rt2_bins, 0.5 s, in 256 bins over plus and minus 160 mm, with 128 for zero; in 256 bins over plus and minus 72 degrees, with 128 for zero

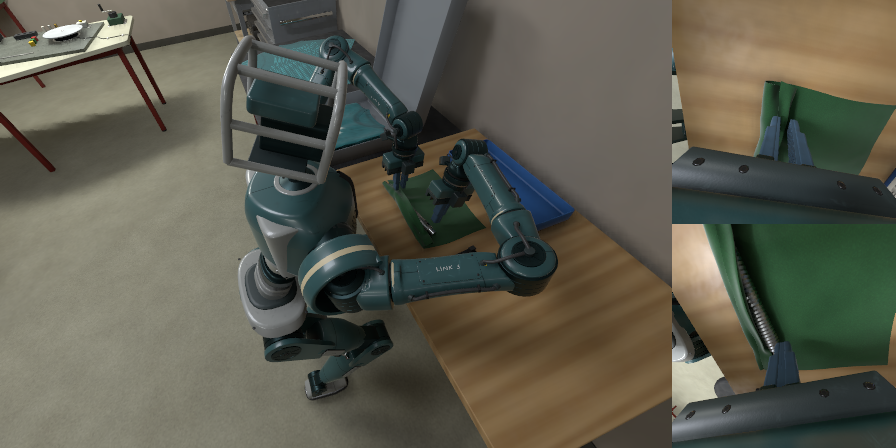R 377 -66 41, -24 -1 -97, 97 -4 -24, 0. L 353 102 34, -2 1 -100, 100 -5 -2, 12. Base. Camera -44 -518 710, 18 62 -76, 93 -36 -7

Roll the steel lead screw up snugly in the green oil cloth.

0 132 129 113 128 139 128 255 128 128 128 128 128 128 227 128 128 128
